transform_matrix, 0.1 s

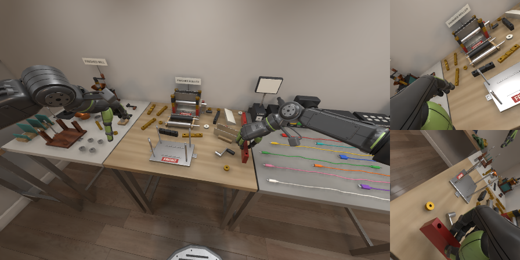R 519 -189 92, 16 -1 -99, -4 100 -1, 13, tips 16 32 125, 22 61 126, 5 59 125, -13 56 122, -28 56 109. L 451 307 235, 0 0 -100, -100 0 0, 96, tips 15 12 123, 21 -106 124, 4 -106 125, -13 -107 122, -28 -104 102. Base. Camera 106 6 551, 74 6 -67, 8 -100 0
right matrix: -0.986 -0.038 0.160 0.519 -0.039 0.999 -0.006 -0.189 -0.159 -0.013 -0.987 0.092; gripper: 0.013; thumb: 0.016 0.032 0.125; index: 0.022 0.061 0.126; middle: 0.005 0.059 0.125; ring: -0.013 0.056 0.122; little: -0.028 0.056 0.109
left matrix: 0.000 -1.000 -0.001 0.451 -1.000 0.000 -0.001 0.307 0.001 0.001 -1.000 0.235; gripper: 0.096; thumb: 0.015 0.012 0.123; index: 0.021 -0.106 0.124; middle: 0.004 -0.106 0.125; ring: -0.013 -0.107 0.122; little: -0.028 -0.104 0.102
base: 0.000 0.000 0.000

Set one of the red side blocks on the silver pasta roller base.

right matrix: -0.986 -0.038 0.165 0.517 -0.041 0.999 -0.014 -0.144 -0.165 -0.021 -0.986 0.117; gripper: 0.000; thumb: 0.017 0.054 0.116; index: 0.021 0.047 0.121; middle: 0.004 0.055 0.123; ring: -0.012 0.051 0.120
left matrix: -0.004 -1.000 -0.002 0.451 -1.000 0.004 -0.001 0.308 0.001 0.002 -1.000 0.233
